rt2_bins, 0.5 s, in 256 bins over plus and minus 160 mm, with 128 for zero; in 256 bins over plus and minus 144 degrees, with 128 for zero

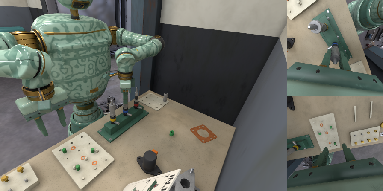R 428 -321 207, 0 0 -100, 1 -100 0, 45. L 417 6 152, 0 -1 -100, -75 67 0, 25. Base. Camera 843 -406 543, -52 68 -52, 77 63 6

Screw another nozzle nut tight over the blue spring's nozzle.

0 128 128 128 128 128 128 151 128 128 129 128 128 75 209 128 128 128
